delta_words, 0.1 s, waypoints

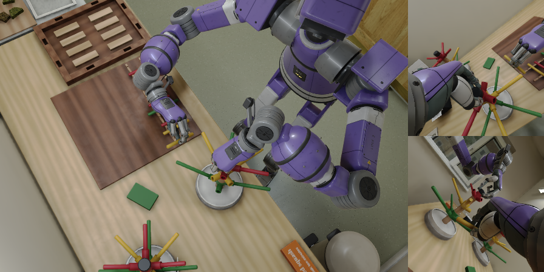R -5 1116 474, 20 72 -67, 58 -63 -51, 5, tips 15 36 124, 24 56 125, 7 57 125, -10 43 56. L 127 1007 365, 13 99 11, 86 -17 47, 22, tips 14 -25 124, 24 -61 124, 6 -64 124, -10 -43 56. Base. Camera 1266, 6 92 40, 100 -6 0

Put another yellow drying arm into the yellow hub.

R right 13 up 5 near 31 tipnear 5 ccw 1 tipright 2 close 5t504527488i497487495m499487494r500500500 L down 6 tipright 1 close 15t503473491i498510497m500513495r500500500 B500500500
